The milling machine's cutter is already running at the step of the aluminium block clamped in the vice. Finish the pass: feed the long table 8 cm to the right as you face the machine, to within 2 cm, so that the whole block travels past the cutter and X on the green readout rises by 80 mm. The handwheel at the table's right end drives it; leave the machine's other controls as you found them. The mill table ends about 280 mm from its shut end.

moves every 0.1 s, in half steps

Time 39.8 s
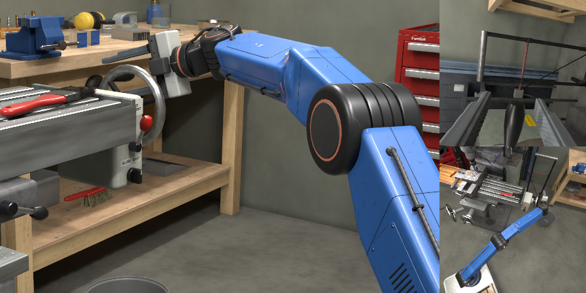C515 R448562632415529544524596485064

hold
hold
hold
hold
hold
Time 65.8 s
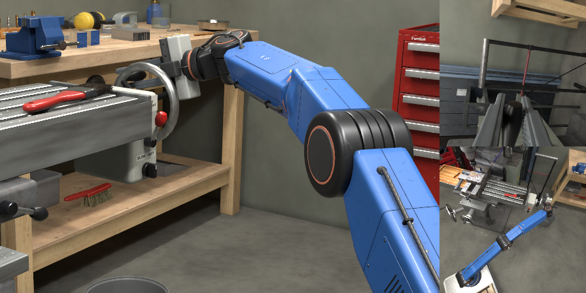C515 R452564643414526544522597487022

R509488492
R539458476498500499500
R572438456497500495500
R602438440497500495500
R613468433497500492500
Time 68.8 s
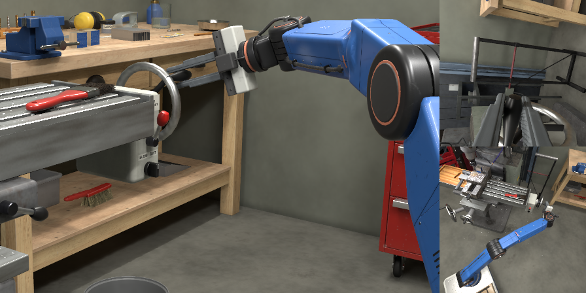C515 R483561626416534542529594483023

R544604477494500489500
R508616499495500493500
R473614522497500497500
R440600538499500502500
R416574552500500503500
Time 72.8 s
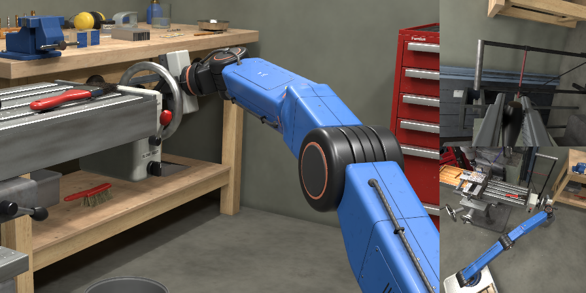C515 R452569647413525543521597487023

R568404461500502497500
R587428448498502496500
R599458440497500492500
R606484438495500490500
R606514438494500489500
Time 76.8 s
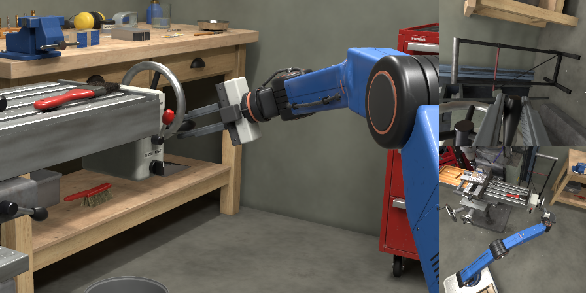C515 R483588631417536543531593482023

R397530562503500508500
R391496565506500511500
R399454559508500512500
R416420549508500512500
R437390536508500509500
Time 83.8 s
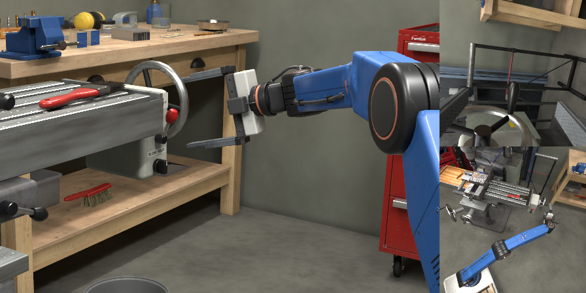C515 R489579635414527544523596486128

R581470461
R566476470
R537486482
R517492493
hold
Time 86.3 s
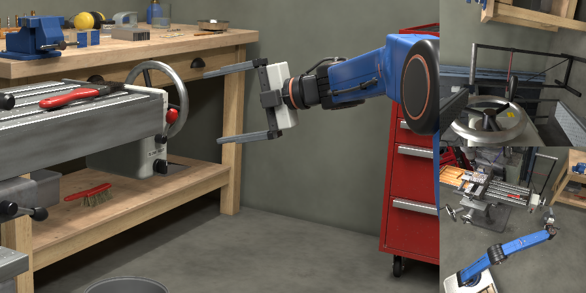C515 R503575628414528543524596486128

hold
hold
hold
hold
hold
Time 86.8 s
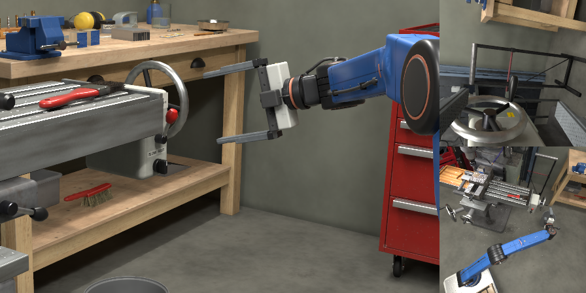C515 R503575628414528543524596486128

hold
hold
hold
hold
hold
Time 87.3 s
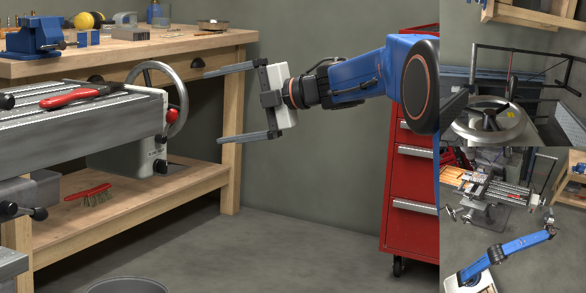C515 R503575628414528543524596486128

hold
hold
hold
hold
hold
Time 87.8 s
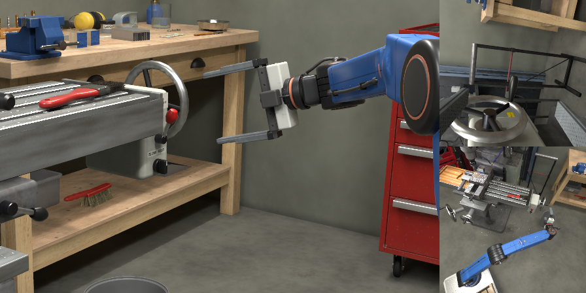C515 R503575628414528543524596486128

hold
hold
hold
hold
hold
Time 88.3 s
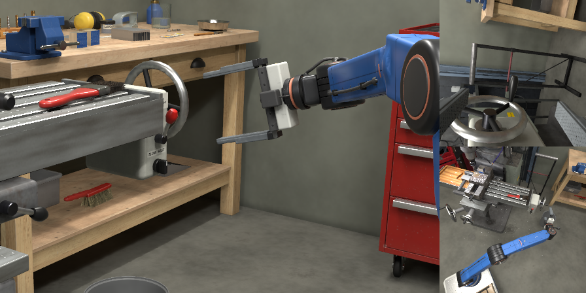C515 R503575628414528543524596486128

hold
hold
hold
hold
hold
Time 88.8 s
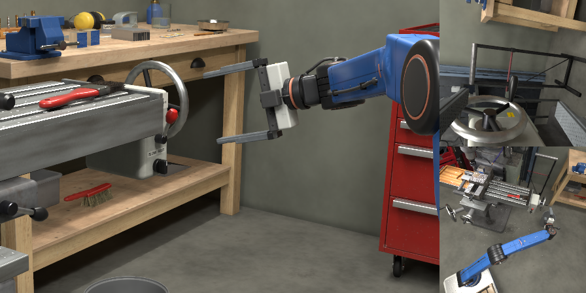C515 R503575628414528543524596486128

hold
hold
hold
hold
hold
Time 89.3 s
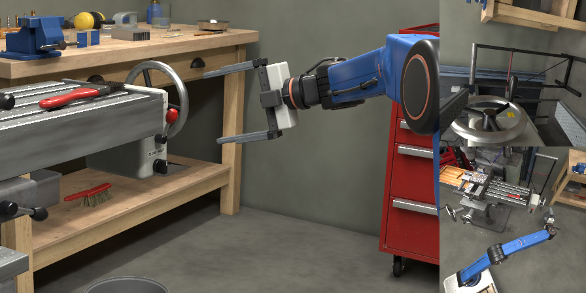C515 R503575628414528543524596486128

hold
hold
hold
hold
hold
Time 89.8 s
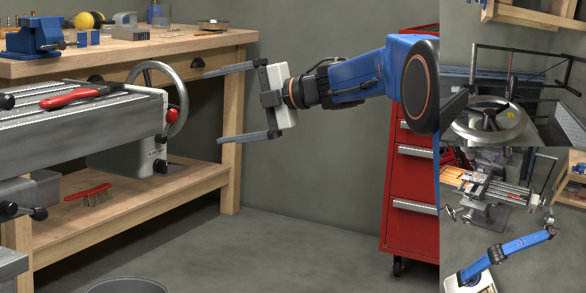C515 R503575628414528543524596486128

done
